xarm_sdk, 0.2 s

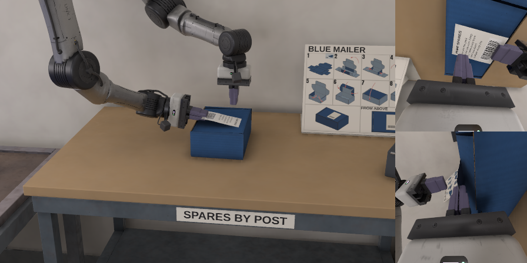R 415 -17 101, 97 -19 -14, -14 2 -99, 0. L 508 -21 151, -1 0 -100, -98 19 1, 0. Base. Camera 415 -1511 622, -1 93 -36, 100 1 -1
right.set_servo_cartesian([415.3, -17.1, 101.1, -98.0, -0.3, -100.8])
right.set_gripper_position(2)
left.set_servo_cartesian([507.9, -20.9, 151.5, 179.6, -0.1, -100.7])
left.set_gripper_position(0)
base.move(0.0, 0.0, 0.0)

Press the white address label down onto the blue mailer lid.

right.set_servo_cartesian([415.1, -16.1, 94.7, -98.1, -0.3, -100.8])
right.set_gripper_position(0)
left.set_servo_cartesian([504.9, -32.5, 126.9, 179.6, -0.1, -100.7])
left.set_gripper_position(1)
base.move(0.0, -0.1, 0.0)
